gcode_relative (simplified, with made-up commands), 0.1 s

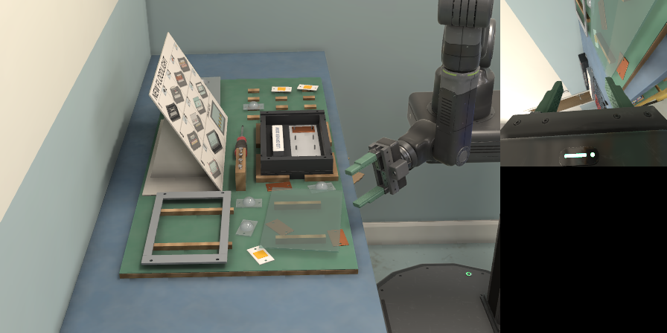R 367 378 109, 77 61 -17, -24 4 -97, 69. Base. Camera 556 1758 932, 2 -87 -49, -100 -1 -3

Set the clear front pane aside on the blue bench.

G91 G1 X2.1 Y-0.2 Z-10.1
